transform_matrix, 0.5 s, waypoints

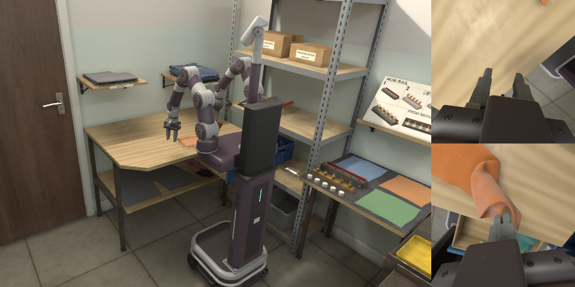R 438 -177 972, 11 1 -99, 54 -84 5, 2. L 411 195 911, 8 1 -100, -85 -51 -7, 38. Base. Camera -1127 1117 1744, 69 -58 -43, -62 -78 6
right matrix: 0.833 0.543 0.110 0.438 0.545 -0.838 0.012 -0.177 0.099 0.050 -0.994 0.972; gripper: 0.002
left matrix: 0.513 -0.855 0.078 0.411 -0.857 -0.515 0.007 0.195 0.034 -0.071 -0.997 0.911; gripper: 0.038
base: 0.000 0.000 0.000

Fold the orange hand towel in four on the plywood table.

right matrix: 0.576 0.811 0.101 0.438 0.815 -0.580 0.009 -0.220 0.066 0.077 -0.995 0.949; gripper: 0.000
left matrix: 0.301 -0.949 0.096 0.419 -0.953 -0.302 0.002 0.146 0.027 -0.092 -0.995 0.897
